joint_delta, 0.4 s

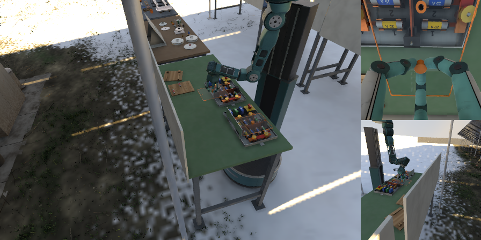R joints 47 4 103 -41 -106 -97, 243 -278 943, 1 0 -100, 79 62 1, 15, tips 0 -17 150, 14 8 150, -13 8 150. Torso joints 834. Base. Camera 1153 652 1890, -39 -61 -69, -79 61 -9

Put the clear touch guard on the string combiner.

R641370653513561384485t500515491i479488486m521488486 B500500500
